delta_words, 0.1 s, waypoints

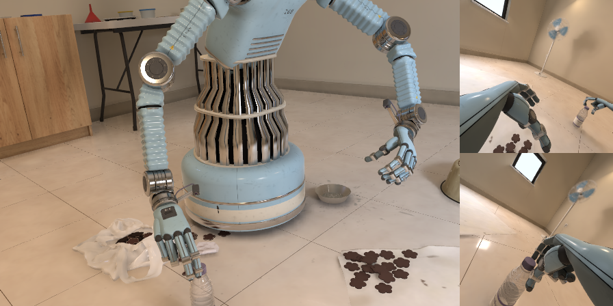R -130 547 807, 17 97 -17, 26 -21 -94, 54, tips 16 55 128, 26 125 127, 7 125 127, -9 63 68, -21 60 59. L 380 435 1074, -85 53 -2, -4 -2 100, 95, tips 17 -34 127, 25 -145 127, 6 -145 127, -11 -146 122, -27 -148 106. Camera 739, -2 32 95, 100 7 0

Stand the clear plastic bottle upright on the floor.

R left 1 up 11 tipaway 0 open 1t500499500i500500500m500500500r500500503l501500500 L right 0 tipaway 0 close 1t500500500i500500500m500501500r500500500l500501501
